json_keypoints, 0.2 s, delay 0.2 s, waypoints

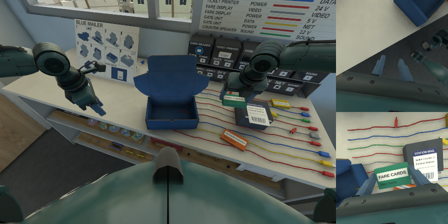R 492 -265 886, 28 -6 -96, -18 -98 1, 87. L 432 248 891, 13 -13 -98, -87 -49 -5, 36. Base. Head 0 50. Camera 106 0 1256, 64 0 -77, 0 -100 0
{"right": {"points": [458.3, -257.4, 1000.8, 501.6, -212.0, 885.4, 482.6, -317.4, 886.4]}, "left": {"points": [416.0, 263.7, 1008.6, 407.7, 234.6, 889.2, 456.2, 262.2, 892.2]}, "base": [0.0, 0.0, 0.000], "head": [0.000, 0.872]}

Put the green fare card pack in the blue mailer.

{"right": {"points": [449.1, -148.2, 1001.1, 490.3, -106.8, 885.5, 473.8, -202.7, 886.3]}, "left": {"points": [416.1, 263.3, 1008.6, 407.8, 234.2, 889.1, 456.3, 261.8, 892.1]}, "base": [0.1, -0.5, 0.000], "head": [-0.011, 0.866]}
